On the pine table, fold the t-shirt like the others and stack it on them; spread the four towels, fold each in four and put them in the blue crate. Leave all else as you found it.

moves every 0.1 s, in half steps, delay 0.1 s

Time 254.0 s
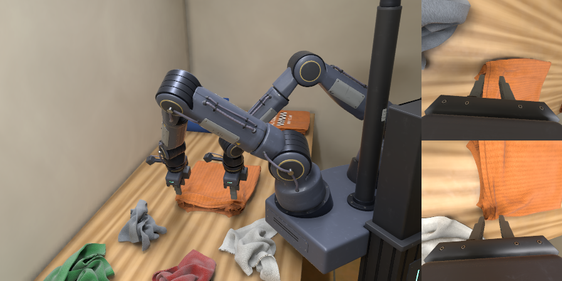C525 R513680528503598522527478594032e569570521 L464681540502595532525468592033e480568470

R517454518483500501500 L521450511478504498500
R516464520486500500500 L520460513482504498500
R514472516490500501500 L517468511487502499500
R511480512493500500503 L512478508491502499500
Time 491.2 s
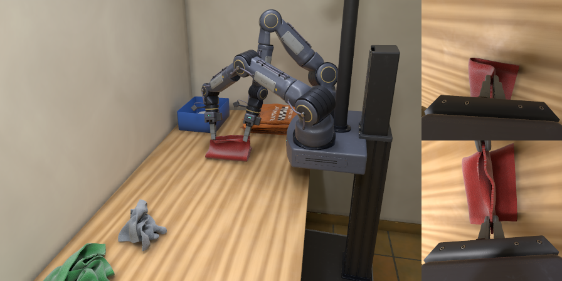C525 R530693650471593476526532591007e560562676 L494693659501594467526532591006e533596625

R507532519e478534534 L507530519493502503500
R504522512496500502500e485524516 L504520512
R504510505e492514509 L502510504
Re497506508 L502504501500500500500
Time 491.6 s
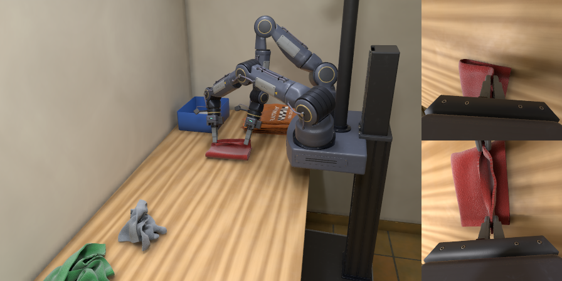C525 R531698653470591473525535590007e557567681 L495698663500593464526535590005e534604629

R501498498 L501498498
hold
hold
hold
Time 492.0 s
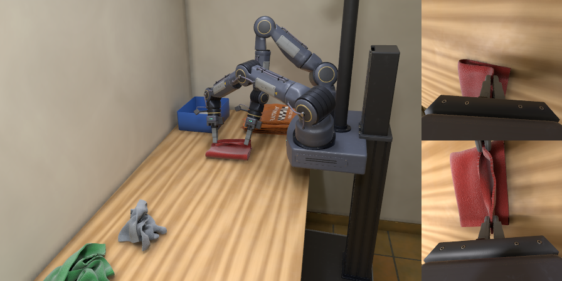C525 R531698653470592473526535590007e557567681 L494698663500593464526535590005e534604629

hold
hold
R500500496 L499498497
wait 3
R502502501497500501500 L502502501497500501500
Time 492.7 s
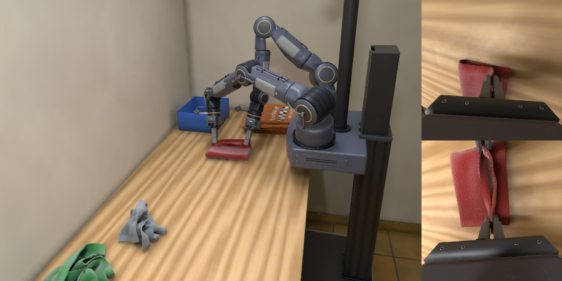C525 R531698653470592473526535590007e556567680 L494698663500593464526535590005e534604628

R504504505496500500500 L502506504494500501500
R505510510494500501500 L503512509493500503500
R507512512493500503500 L506514513493500503500
R508512510493500503500 L505512510494500501500
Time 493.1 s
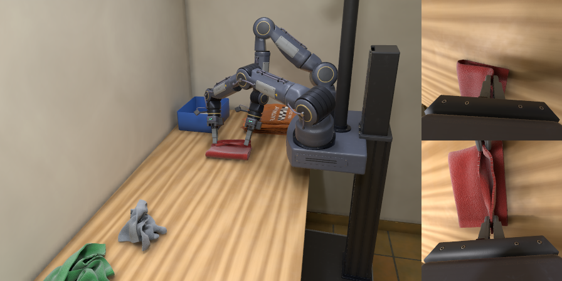C525 R532700655469590469525539589007e556570686 L495700665499592460525539588005e535611631

R506508506494500501500 L504506505496500502500
L503502499
L503500499
L501500498500500500500
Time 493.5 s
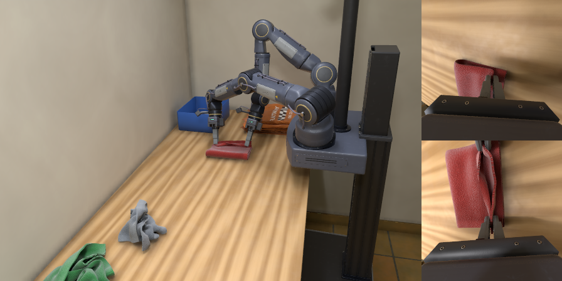C525 R532701656469589467525541588007e557572690 L495701666498591458525541588005e536614632

hold
hold
L501498498500500500508
hold
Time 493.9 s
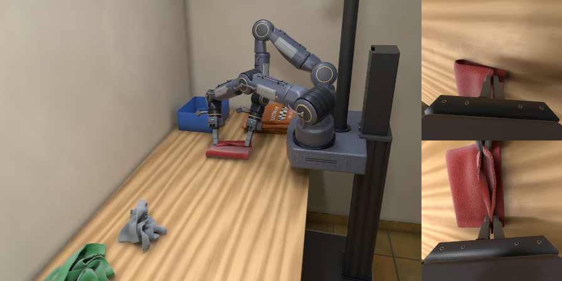C525 R532701656469589467525541588007e557572690 L495701666499591458525541588005e536614632

R503500499500500500505 L501498498500500500510
R502498501 L502498501500500500504
R502498501500500500508
R503498502 L503498502
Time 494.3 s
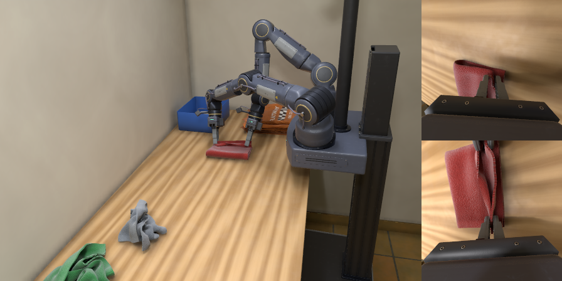C525 R532701656469589467525541588014e557572691 L495701666499591458525541588015e536615632

R502498504500500500508 L503496502500500500507
R504496505 L504496505
R503494507500500500506 L504494505502500501520
R505492508 L505492508
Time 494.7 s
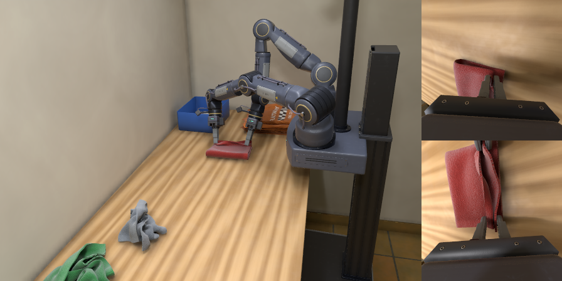C525 R533700658469589467525541588028e558571693 L496701668499591458525541588021e537616633

R503488509e512492508 L505488508
R505482508e518486509 L505482508
R502476504e524482518 L504474505
R502472504e528482523 L503470502
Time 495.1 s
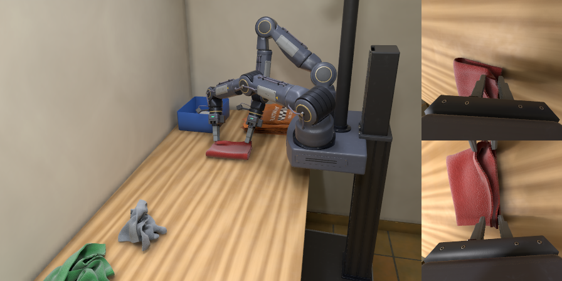C525 R533697660469589467525541588028e562569695 L496697670499591458525541588028e538616633

R502470501e530482519 L503470499
R502470497e530484519 L502470497
R502470494e530486519 L500470496
R499474494e526488519 L500472496
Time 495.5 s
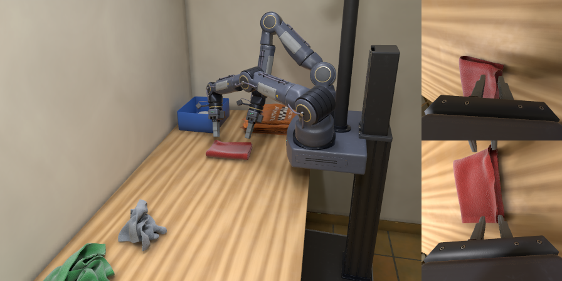C525 R533691660469589467525541588028e568565698 L496691670499591458525541588028e538611633

R499478494e522492517 L502478494
R500484496e517494514 L500482496
R502488497e511498509 L500488496
Re506500506 L500492496
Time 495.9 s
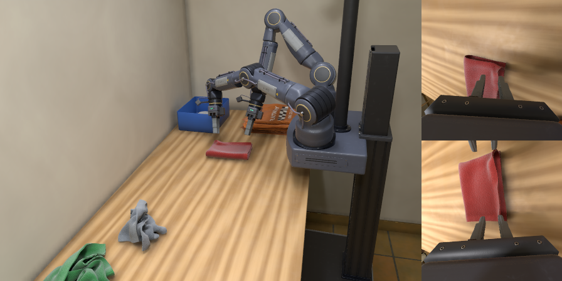C525 R533687660469589467525541588028e572563701 L496688669499591458525541588028e538608632

R500496496e502502504
Re500502504
Re498502503
Re498502503
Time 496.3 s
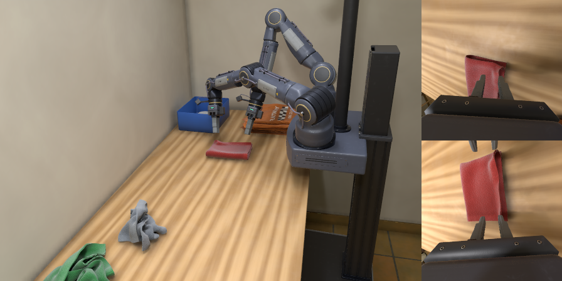C525 R533687659469589467525541588028e572563701 L496687669499591458525541588028e538608632

Re499504502
Re501502503
Re499502502 L502498497
Re499502502
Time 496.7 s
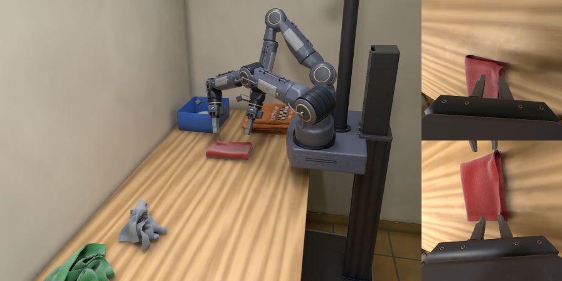C525 R533687659469589467525541588028e572563701 L496688669499591458525541588028e538608632

Re499502502
Re501504503
L500498496
R502494497506496499500 L498492489507500500500
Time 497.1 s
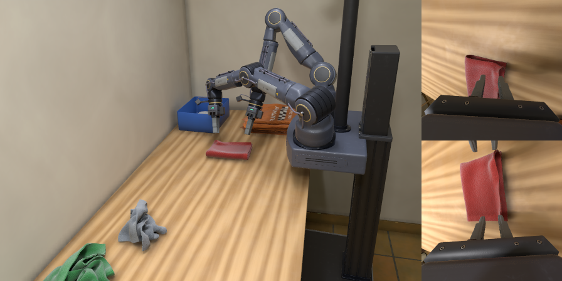C525 R533687659469589467525541588028e573563701 L496688669499591458525541588028e538607632

R503490499510490499503 L494486480514502500503
R503484499514486497500 L493476467523502498500
R504482500517482496504 L491474459529502500504
R502478501519480496500 L488466452534500498500
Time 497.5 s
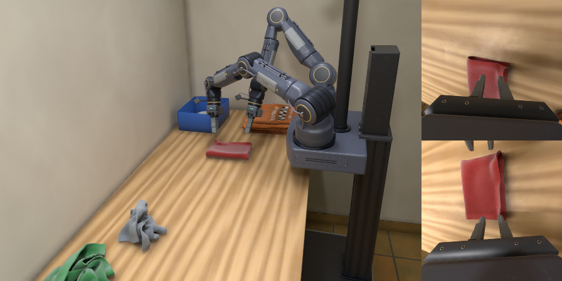C525 R533684660474592472517533593032e576562704 L494684664499596472526527593032e535590624

R502480501522478495500 L489466447537502498500
R502484501522476495500 L487462442537502498500
R500490500520474494504 L487462439532502499500
R496496500518470495500 L487460435520504499500
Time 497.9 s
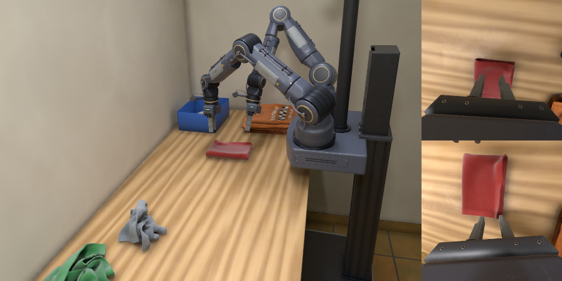C525 R533681660481597483502518598036e577561704 L491677653500600496528504596032e530572605

R492498497513466494500 L487460428508508498503
R486500496512464493500 L487460420500510500500
R480498494512464493503 L487462420500510500504
R472498492512464493500 L486462418500508500500
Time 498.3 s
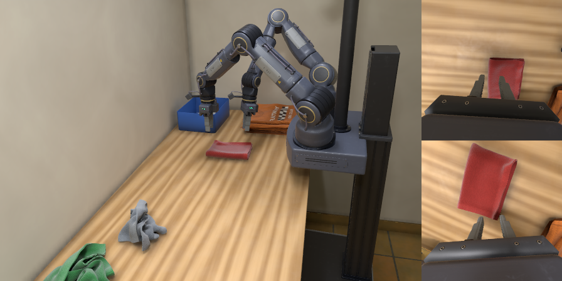C525 R530681660489599488478510597039e573565705 L488669638500600500534500594036e530563591

R469498489510462495500 L487462416500508500500
R466500490510464495500 L491462421498508499500
R463500491513464494504 L492462424498510499500
R460500491513464494500 L495464430498510499500
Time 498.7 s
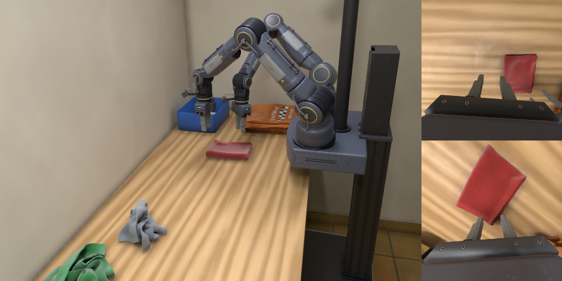C525 R523681658496600494454504589043e567571703 L485661621500600500539500592036e532557578

R460498491510464495500 L498468437500510500500
R461500494504464493500 L504470446500510500500
R461502494501464491500 L507472452499510502500
R458508495498464489500 L513474458499512502500
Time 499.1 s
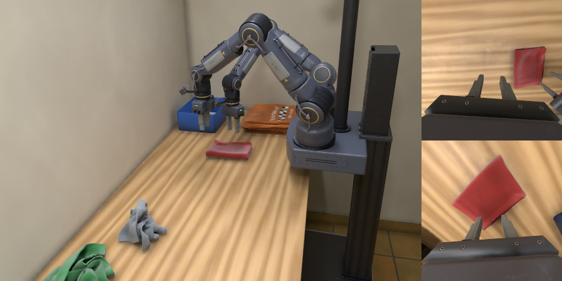C525 R514681657503600498433503574043e560577701 L485655610500600500546500589036e536552569

R457514494495464490500 L516476460500512500500
R454520494492464490500e463566502 L520476461498512499500
R451526495492464490500 L525476461498512499500
R447530497491464487500 L530478465500514500500
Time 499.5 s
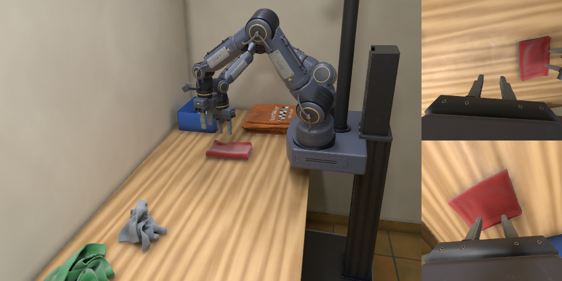C525 R504686656512599495417513554043e552589701 L489650602500600500554500584036e542548562

R447530497493466488503 L532480466500512500500
R452528497494470491500 L532484473500510500500
R458526499494472494500 L529486481500510500500
R467520500496480495500 L525490487500508500500
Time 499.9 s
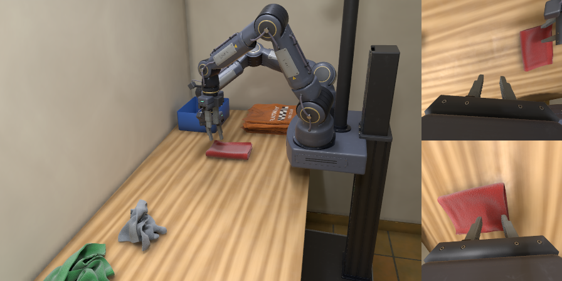C525 R494692656521598493408522533046e544603695 L495647596500600500560500580036e548545556

R477514499498486496500 L517492492498506499500
R488508500498492499500 L510496495
L506498499
hold
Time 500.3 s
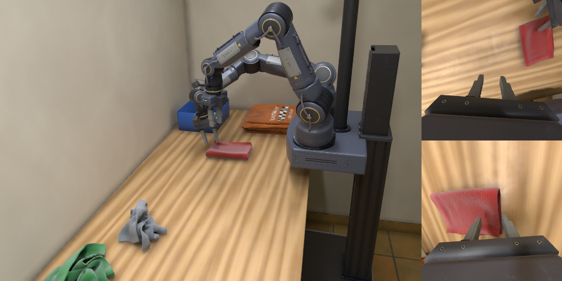C525 R491694655523597493407524527046e542607692 L497646595500600500563500578036e549544555

R502498501500500500500
hold
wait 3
L503498502
R503498502
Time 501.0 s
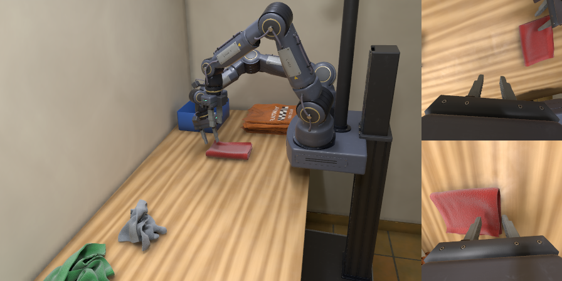C525 R491694655523597493407524527046e542607692 L497646595500600500563500578036e549544555

hold
hold
hold
R503502499
R500508500
